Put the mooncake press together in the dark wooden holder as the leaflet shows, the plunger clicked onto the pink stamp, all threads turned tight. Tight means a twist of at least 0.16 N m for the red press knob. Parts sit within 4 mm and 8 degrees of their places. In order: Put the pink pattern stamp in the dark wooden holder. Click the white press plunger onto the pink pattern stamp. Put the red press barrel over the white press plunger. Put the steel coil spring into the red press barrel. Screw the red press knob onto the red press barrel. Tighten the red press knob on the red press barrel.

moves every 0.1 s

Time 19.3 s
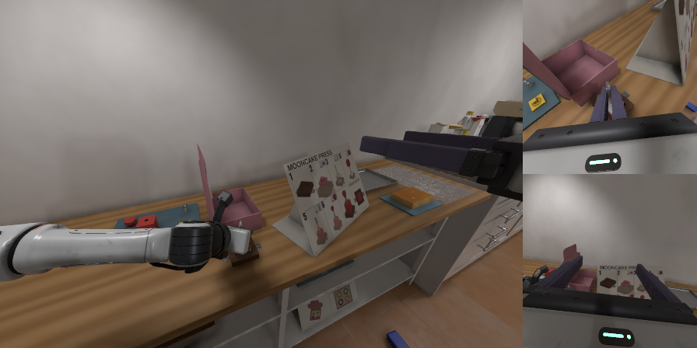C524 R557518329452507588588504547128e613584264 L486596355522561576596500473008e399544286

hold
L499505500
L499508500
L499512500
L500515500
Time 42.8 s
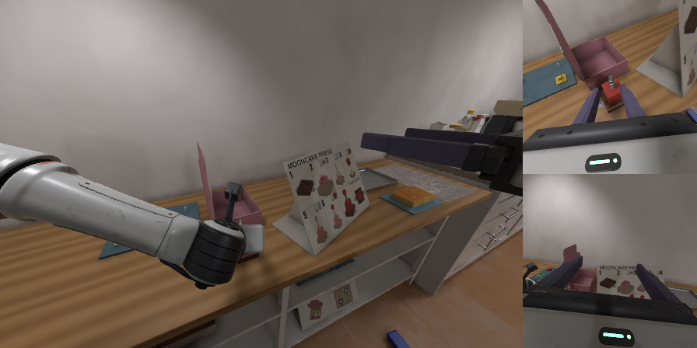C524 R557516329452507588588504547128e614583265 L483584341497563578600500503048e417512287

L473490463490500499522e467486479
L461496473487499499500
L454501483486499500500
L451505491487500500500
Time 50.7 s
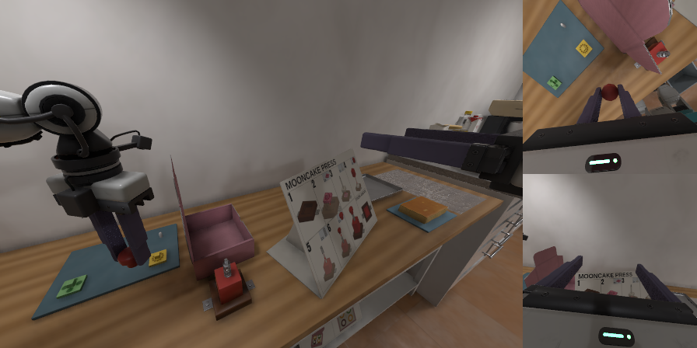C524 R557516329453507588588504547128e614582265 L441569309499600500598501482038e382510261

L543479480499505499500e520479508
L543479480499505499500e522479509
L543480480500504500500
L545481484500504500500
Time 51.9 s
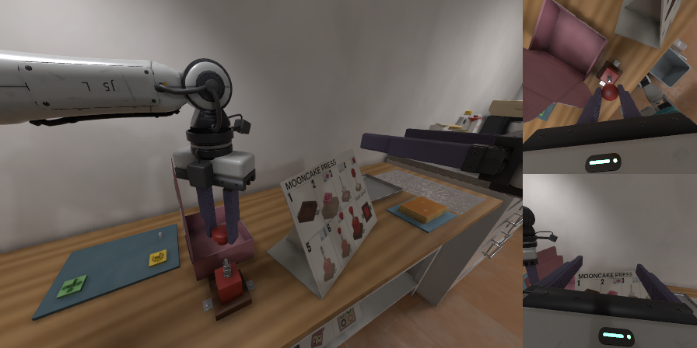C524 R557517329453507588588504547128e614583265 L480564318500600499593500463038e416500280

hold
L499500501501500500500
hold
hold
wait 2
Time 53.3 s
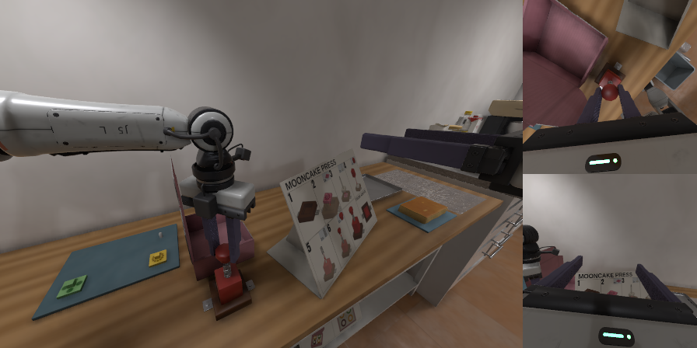C524 R557517329452507588588504547128e614583265 L480579318500600500593500463038e414506283

L500505500
L500504500
L500503500
hold
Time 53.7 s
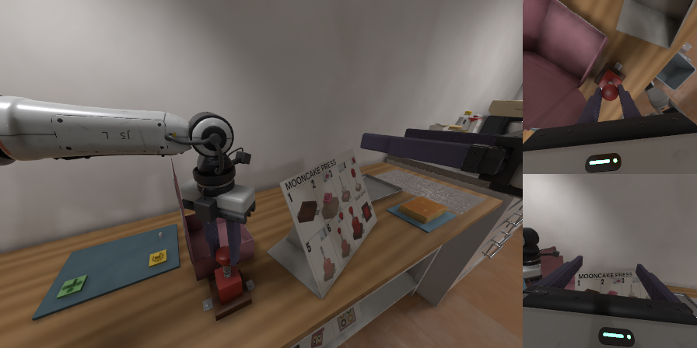C524 R557517329452507588588504547128e614583265 L480580318500600500593500463038e414507284

hold
L500502500500512500490
L500502500500525500500
L500502500500537500500e498507503
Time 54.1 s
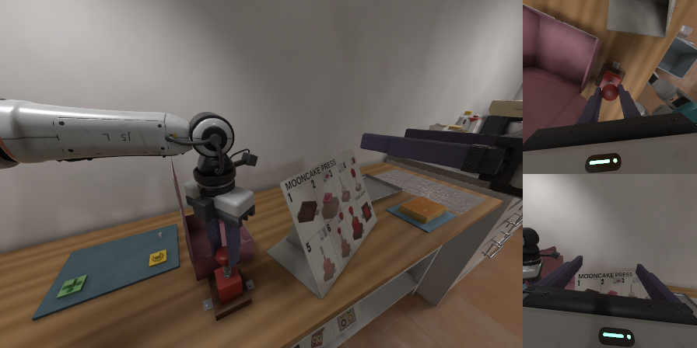C524 R557517329452507588588504547128e614583265 L480580318500600500585500447038e414508284

L500502500500548500500
L500502500500553500500
L499502500499553500500
L499502500499553500500e498511504
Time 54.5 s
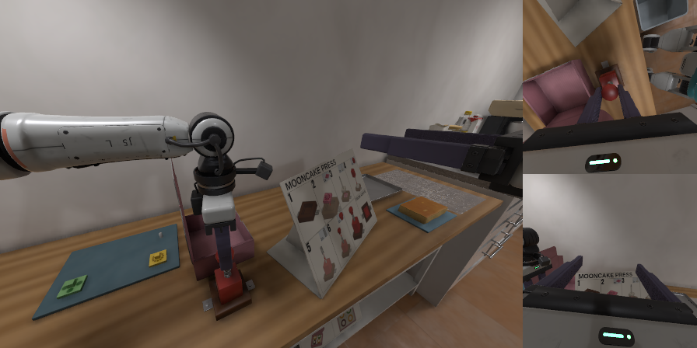C524 R557517329452507588588504547128e614583265 L480580318500600500514500401038e413512286

L500502500500553500500
L500502500500554500500
L499502500500554500500e499509503
L499502500500553500500
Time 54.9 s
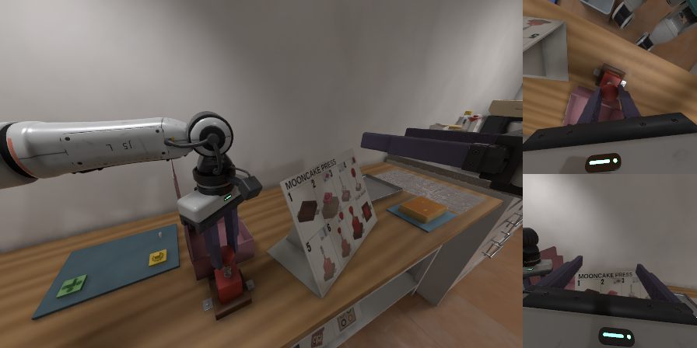C524 R557516329452507588588504547128e614582265 L480580318500600500446500416038e412516287

L499502500500553501500
L499502500500553501500
L499502500500553500500e500507503
L499502500500554500500
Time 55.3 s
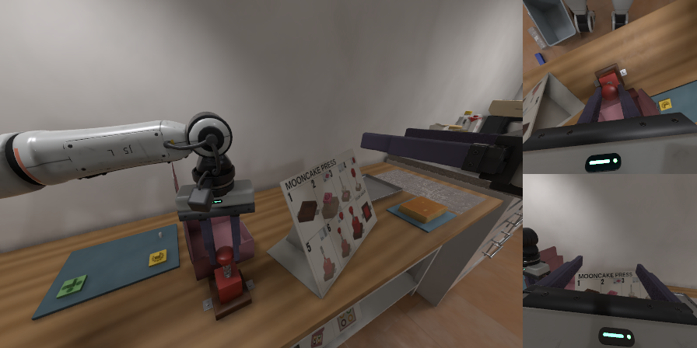C524 R557517329452507588588504547128e614583265 L480580318501600500400501492038e411520288

L499502500500554501500
L499502501500553501500
L499502501500551501500
L499502501500542500500
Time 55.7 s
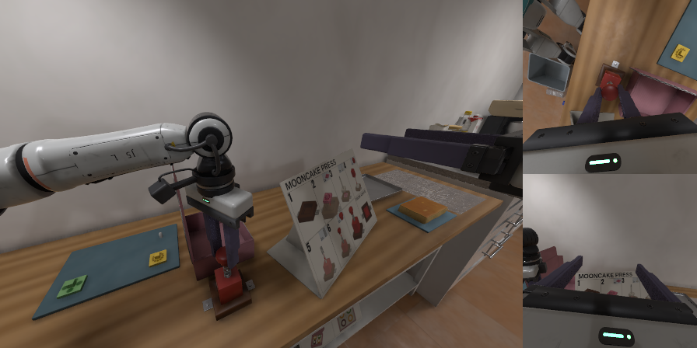C524 R557517329452507588588504547128e614583265 L480580318500600500423500564038e411524290

L499502501500530500500e499502500
L500502501500517501500
hold
L500502500501501500500
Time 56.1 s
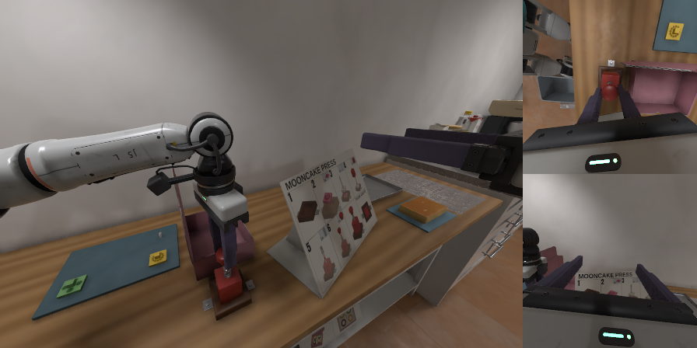C524 R557516329452507588588504547128e614583265 L480580318500600500438500579038e412524290

L499502500
hold
hold
L500501501
L500500501500500501512
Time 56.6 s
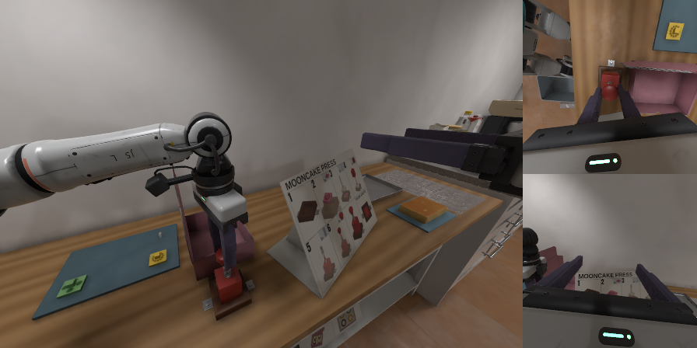C524 R557516329452507588588504547128e614583265 L480580318500600500438500579038e411524290

hold
hold
hold
hold
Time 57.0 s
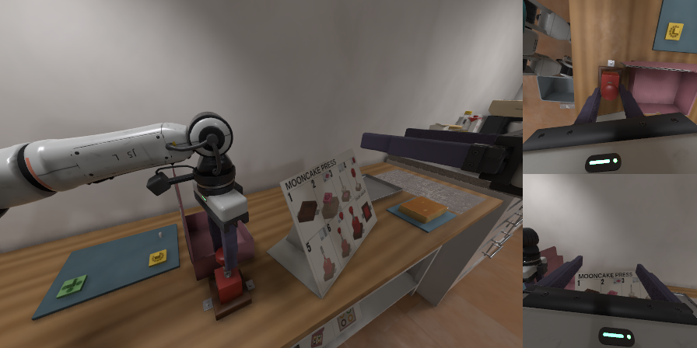C524 R557516329452507588588504547128e614583265 L480580318500600500438500579050e412524290

hold
L500500500500497500500
L500500500500482500500
L500500500500465500500
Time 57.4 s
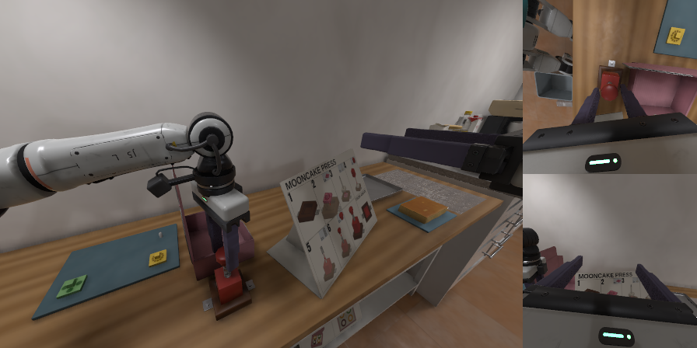C524 R557516329452507588588504547128e614583265 L480580318500600500434500575050e412524290

L500500500500454500500
L500500500500449500500
L500500500500447500500e500490497
L500500500500446500500
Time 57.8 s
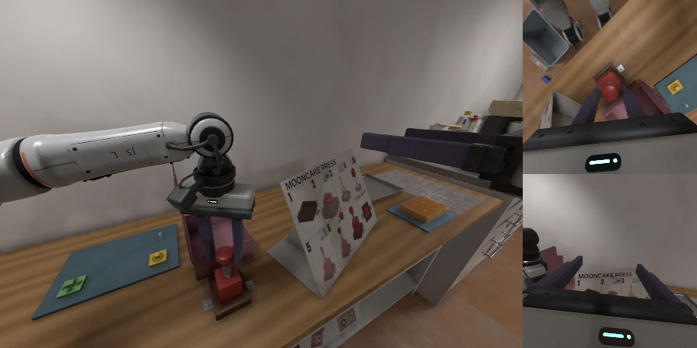C524 R557517329452507588588504547128e614583265 L480580318500600500400500503050e412521289

L500500500500446500500
L500500500500446500500
L500500500500446500500
L500500500501446500500e500489496
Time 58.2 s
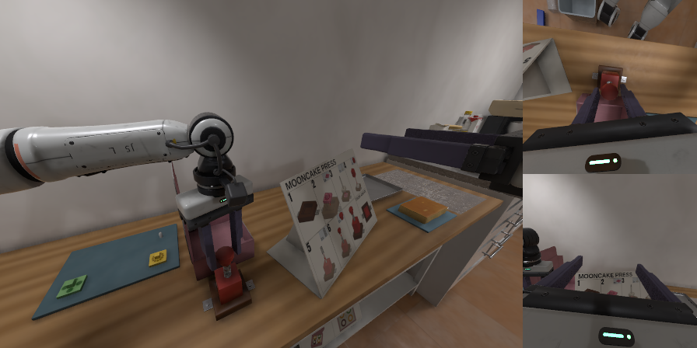C524 R557517329452507588588504547128e614583265 L480580318500600500431499427050e412518288

L500500500501446500500
L500499499500446499500
L501500500500446499500e501490496
L500500500500446500500
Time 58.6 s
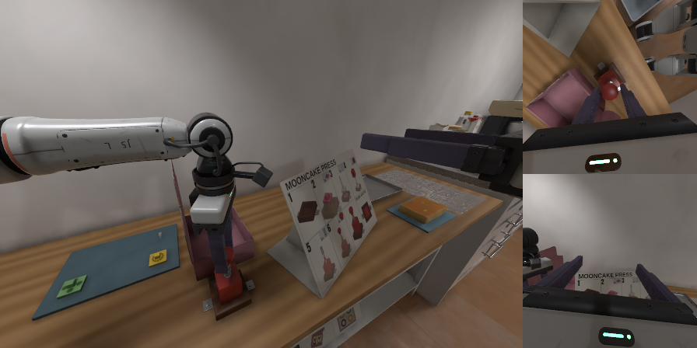C524 R557517329452507588588504547128e614583265 L480581318500600500508500400050e412513286

L500500500500447500500
L500500500500447500500e503488495
L500500501500446500500
L500499500500446500500
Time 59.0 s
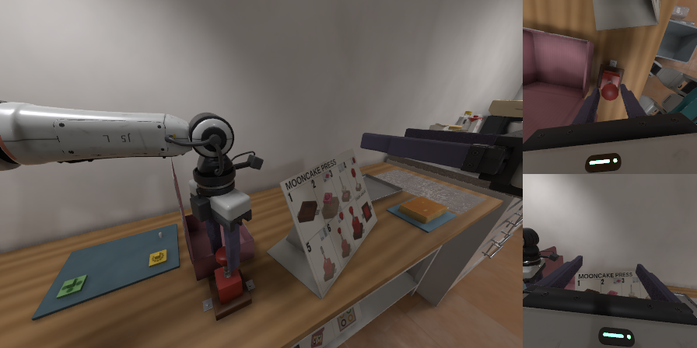C524 R557517329452507588588504547128e614583265 L480580318500600500572500430050e414508284

L500500500500446500500
L500500500500446500500e505486493
L500500500500446500500
L500500500500446500500
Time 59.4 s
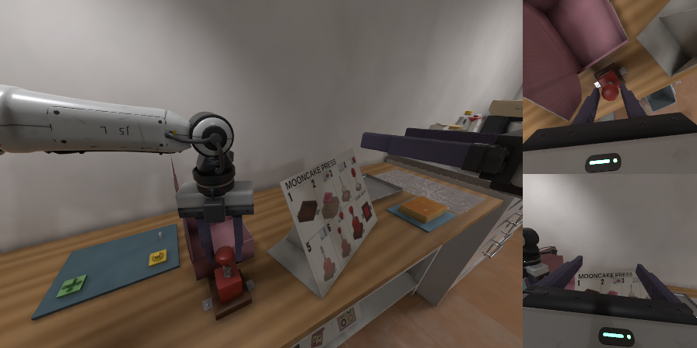C524 R557516329453507588588504547128e614582265 L480580318500600500598500517050e415502281

L500500500500446500500
L500500500500447500500
L501500500500447500500
L500500500500447500500e511483491
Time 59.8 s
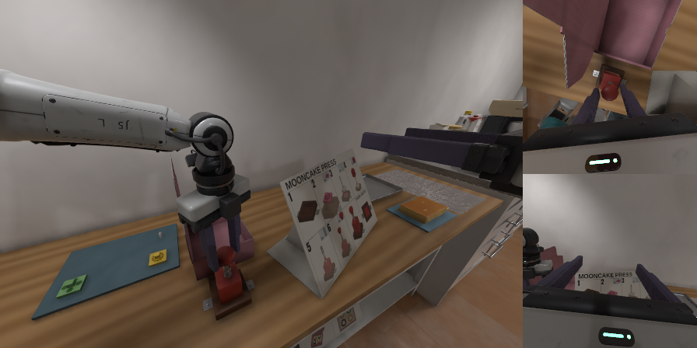C524 R557516329453507588588504547128e614582265 L480580318501600500554500584050e418497279

L500499500500451501500
L500499499500459501500
L500500500500476500500
L500501500500492500500
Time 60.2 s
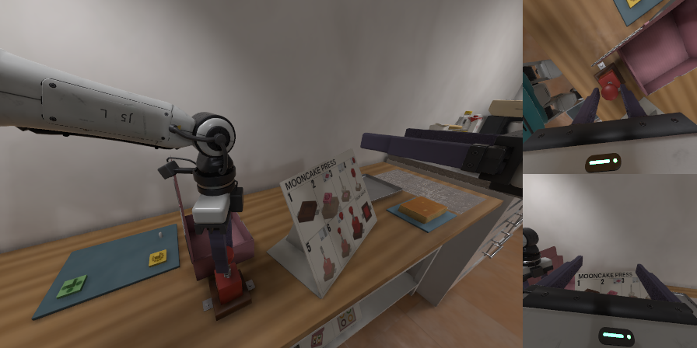C524 R557517329452507588588504547128e614583265 L480580318500600500497500600050e422492275

hold
L500499500500500500483
hold
hold
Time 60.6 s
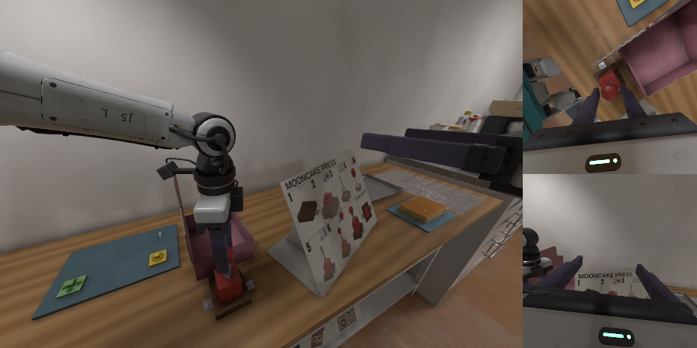C524 R557517329452507588588504547128e614583265 L480580318500600500496500600043e422492275

hold
L500500500500502500500
L500500500500512500500
L500500500500524500500
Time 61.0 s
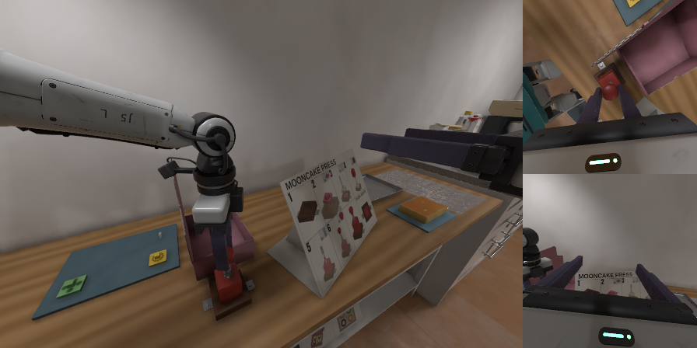C524 R557517329452507588588504547128e614583265 L480580318500600500500500600038e422492276

L500501500500537500490
L500501500500548500500
L500500500500552500500
L500500500500553499500
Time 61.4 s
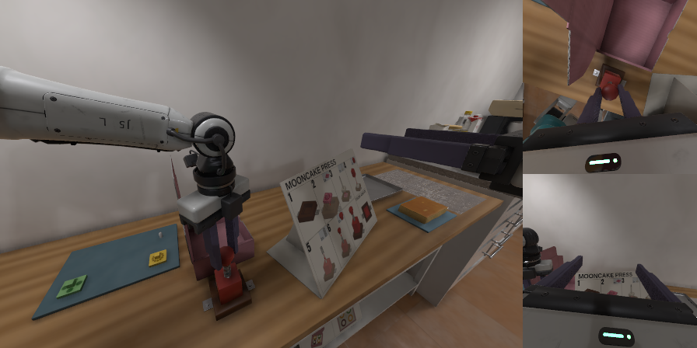C524 R557517329452507588588504547128e614583265 L480580318500600500558500582038e418498279

L500501500500553499500
L500501500500553500500
L500500500500553500500e496511506
L500501500500553500500
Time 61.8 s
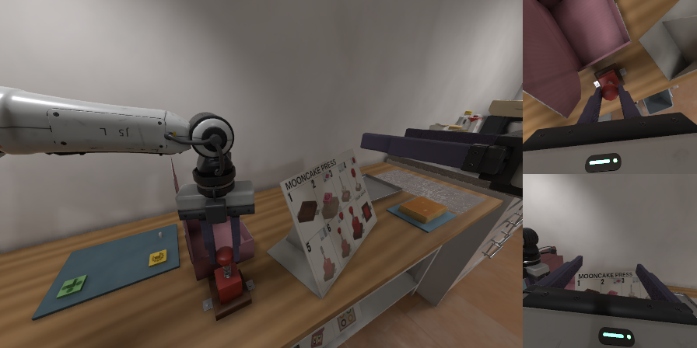C524 R557517329452507588588504547128e614583265 L480580318500600500600500503038e415504282

L500501500500553500500
L500500500500553500500
L500500500500553500500
L500501500500553500500e499509504
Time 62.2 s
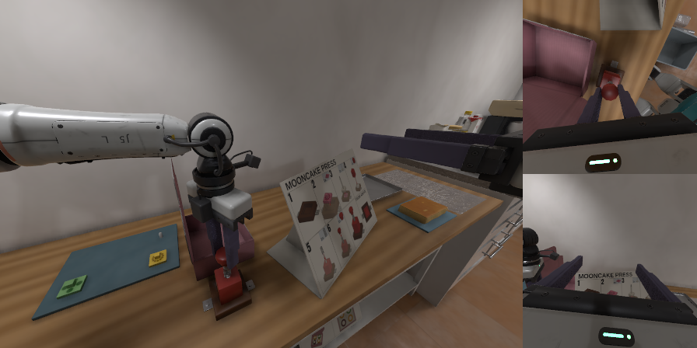C524 R557517329452507588588504547128e614583265 L480580318500600500571500429038e413510285

L500501500500553500500
L500500500500553500500
L500500500500553500500
L500501500500553501500
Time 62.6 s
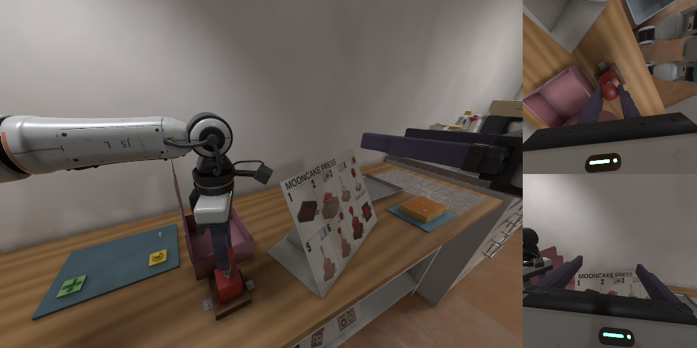C524 R557516329452507588588504547128e614583265 L480580318500600500496500400038e412514286

L500501500500553501500e500507503
L500500501500553500500
L500501501500553500500
L500501500500553500500
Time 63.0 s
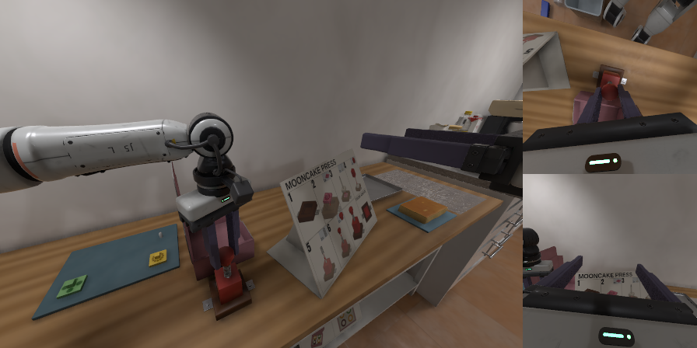C524 R557517329452507588588504547128e614583265 L480580318500600500425500434038e412518288

L500500500500553500500
L500500500500553500500e501505502
L500500500500553500500
L500500500500553500500
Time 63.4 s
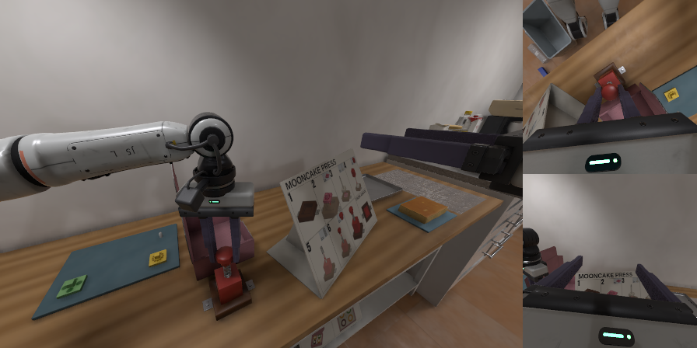C524 R557516329452507588588504547128e614583265 L480580318500600500401500510038e412522289

L500501500500553500500
L500501500501551500500
L500500500501542500500e500503501
L500500501500530500500
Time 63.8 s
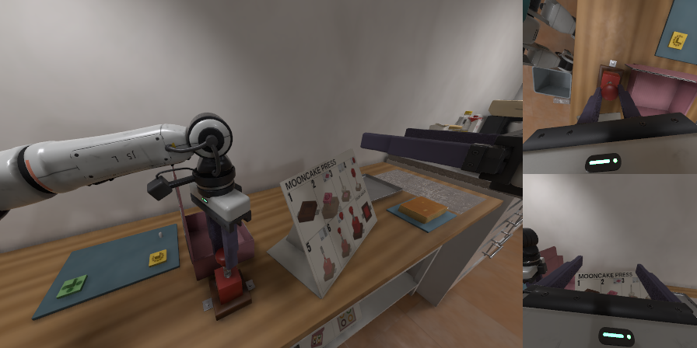C524 R557517329452507588588504547128e614583265 L480581318500600500434500575038e411525290

L500500501500516500500
hold
hold
L500500500500500500512
hold
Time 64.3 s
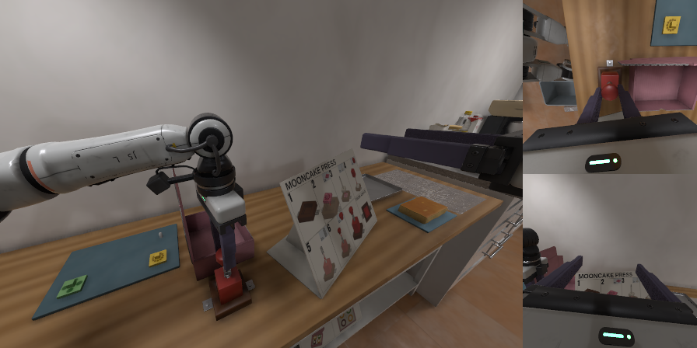C524 R557517329452507588588504547128e614583265 L480581318500600500445500584038e411525290

hold
hold
L500500500501497500500
L500500500500482500500
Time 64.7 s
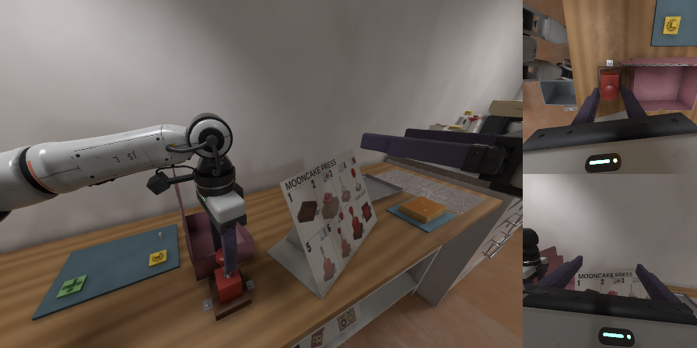C524 R557517329452507588588504547128e614583265 L480581318500600500445500583050e411525290

L500500500500465500500
L500500500500454500500
L500500500500448500500e500490497
L500500500500446500500
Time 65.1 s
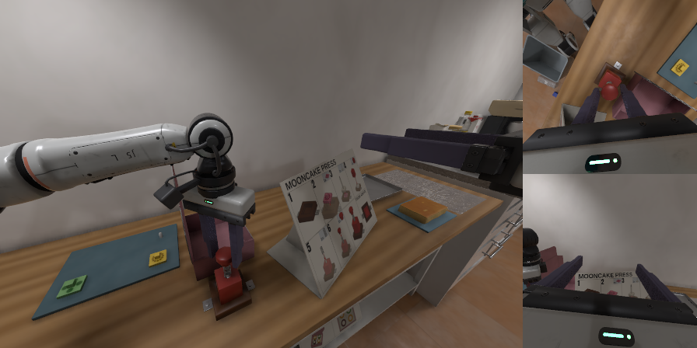C524 R557517329452507588588504547128e614583265 L480581318500600500405500531050e411523289

L500500500500446500500
L500500500500446500500
L500500500500446500500
L500500500500446499500e501490497
